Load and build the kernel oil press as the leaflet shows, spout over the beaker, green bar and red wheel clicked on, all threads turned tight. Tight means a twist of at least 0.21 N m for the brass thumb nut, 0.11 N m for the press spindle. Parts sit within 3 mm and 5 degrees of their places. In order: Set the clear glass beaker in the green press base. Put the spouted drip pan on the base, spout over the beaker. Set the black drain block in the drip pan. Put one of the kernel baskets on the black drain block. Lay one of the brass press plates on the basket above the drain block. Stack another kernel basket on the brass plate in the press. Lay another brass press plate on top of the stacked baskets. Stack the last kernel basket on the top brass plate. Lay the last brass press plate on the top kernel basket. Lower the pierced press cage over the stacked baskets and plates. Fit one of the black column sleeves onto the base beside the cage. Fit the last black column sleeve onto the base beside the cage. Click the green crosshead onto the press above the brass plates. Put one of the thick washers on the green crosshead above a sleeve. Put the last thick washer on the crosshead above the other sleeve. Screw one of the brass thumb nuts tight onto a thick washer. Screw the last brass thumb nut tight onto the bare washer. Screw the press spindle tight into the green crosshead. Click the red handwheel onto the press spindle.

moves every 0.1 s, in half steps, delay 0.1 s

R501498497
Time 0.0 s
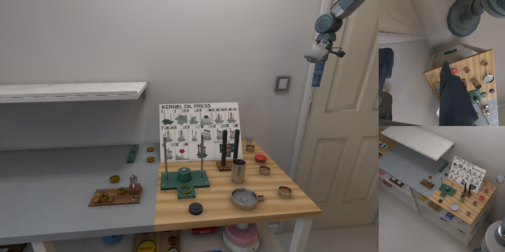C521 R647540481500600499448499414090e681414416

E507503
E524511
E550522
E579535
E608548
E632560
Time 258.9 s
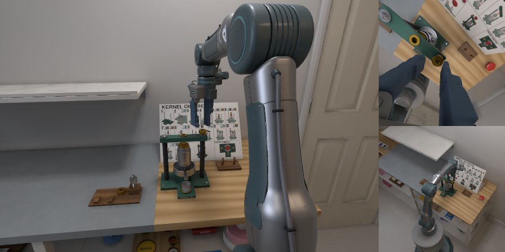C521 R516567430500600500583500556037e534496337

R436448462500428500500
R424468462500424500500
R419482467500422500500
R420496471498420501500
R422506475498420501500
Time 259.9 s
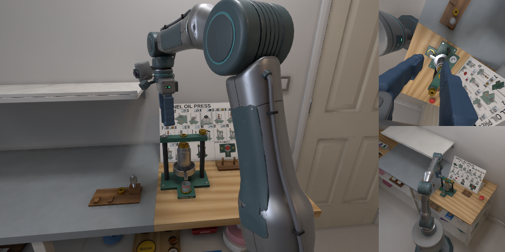C521 R478561417501600500459501591040e525496333

R435526486499420502500
R438528487499420502500
R439528486499420501500
R443532486500420500500
R443536487501420502500
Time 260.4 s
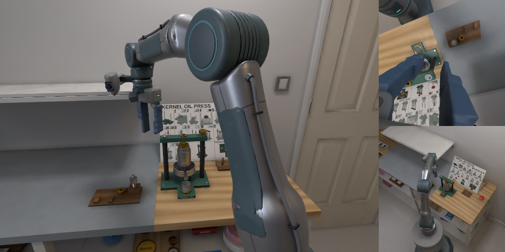C521 R461569414501600500409501541040e518499337

R444538486501420502500
R445540487498420500500
R449544484498420500500
R451550484500418500500
R457556482500418500500
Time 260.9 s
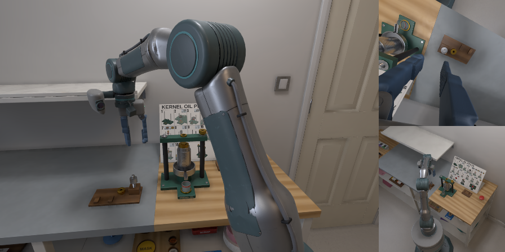C521 R447581410500600500405500470040e510502340

R460560482500420500500
R467566481500420500500
R472570480500420500500
R478578477500420500500
R484584477500422500500
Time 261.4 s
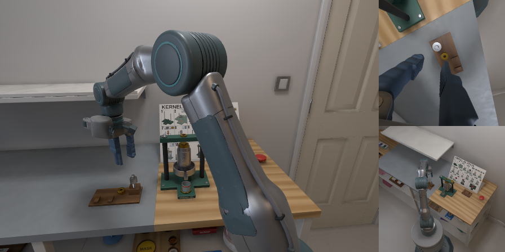C521 R437599406501600500450501414040e503505342

R492586474500426500500
R498584475500432500500
R503568479500446502500
R508550485500464502500
R508524492500482500500
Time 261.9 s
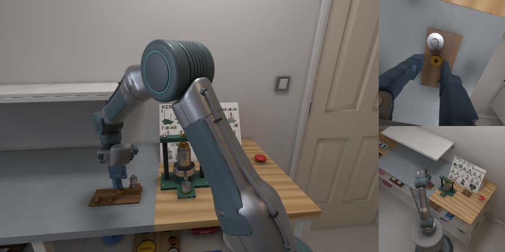C521 R435620400500600500506500400040e498508344

R504506496
hold
hold
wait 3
R504496500
hold
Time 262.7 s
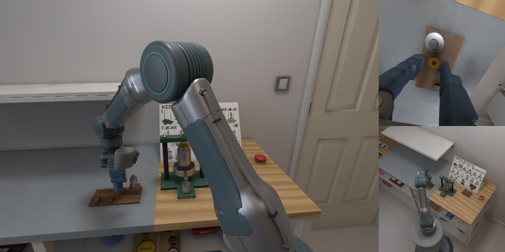C521 R436622399500600500511500401040e497509344

hold
hold
R500508498
R500518500
R502524500
R502522500
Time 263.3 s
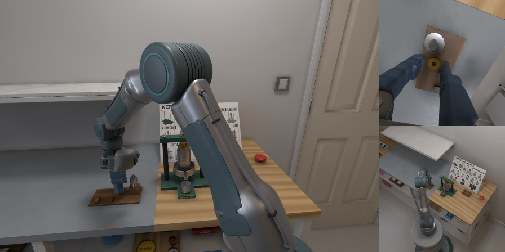C521 R436624400500600500511500401040e497510345

R502516498
R502510500
R502504502
R502500502500500502478
hold
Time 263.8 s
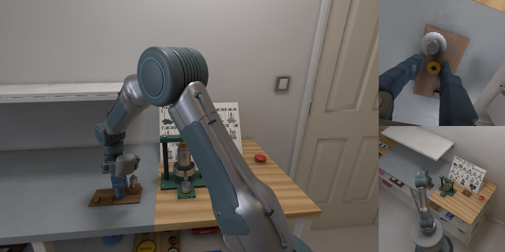C521 R436629400500600500511500401040e495511346

hold
hold
hold
hold
R502484498
R502470498500498500500
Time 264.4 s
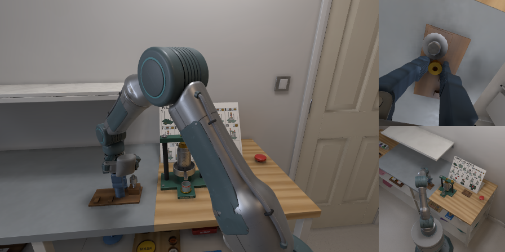C521 R436629400500600500511500401028e495511347

R504450498500488500500
R506436498500478498500
R512420501500466500500
R518410503500456500500
R532406503500446500500
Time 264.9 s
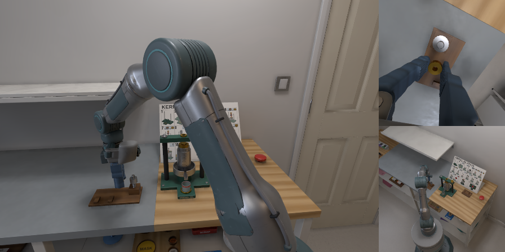C521 R437616401500600500526500403028e500507343

R542408505501440498500
R553416508501436498500
R560424512501436498500
R567428514500434500500
R571430516500434500500
